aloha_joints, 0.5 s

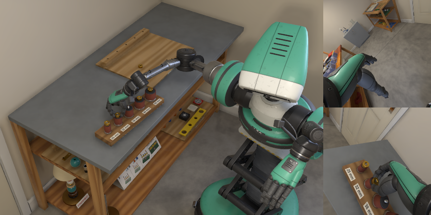R joints -33 71 59 117 50 -85 60, 443 -545 94, -1 0 -100, 62 -78 0, 19, tips 15 29 124, 24 63 125, 6 63 125, -10 40 66, -21 39 59. L joints 129 74 -69 125 91 -98 50, 441 250 308, 0 0 -100, -100 0 0, 96, tips 15 12 123, 21 -106 124, 4 -106 125, -13 -107 122, -28 -104 102. Torso joints 133. Base. Camera 1228 555 1337, -52 -54 -67, -72 69 1
[2.248, 1.300, -1.197, 2.187, 1.594, -1.718, 0.877, 1.00, 0.015, 0.012, 0.123, 0.021, -0.106, 0.124, 0.004, -0.106, 0.125, -0.013, -0.107, 0.122, -0.028, -0.104, 0.102, -0.575, 1.247, 1.032, 2.048, 0.880, -1.488, 1.050, 0.20, 0.015, 0.029, 0.124, 0.024, 0.063, 0.125, 0.006, 0.063, 0.125, -0.010, 0.040, 0.066, -0.021, 0.039, 0.059, 0.133, 0.000, 0.000, 0.000]

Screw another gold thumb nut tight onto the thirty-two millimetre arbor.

[2.248, 1.300, -1.196, 2.187, 1.594, -1.718, 0.877, 1.00, 0.015, 0.012, 0.123, 0.021, -0.106, 0.124, 0.004, -0.106, 0.125, -0.013, -0.107, 0.122, -0.028, -0.104, 0.102, -0.569, 1.208, 1.045, 2.047, 0.914, -1.429, 0.908, 0.04, 0.015, 0.038, 0.122, 0.023, 0.057, 0.124, 0.006, 0.059, 0.124, -0.010, 0.040, 0.059, -0.020, 0.040, 0.054, 0.133, 0.000, 0.000, 0.000]
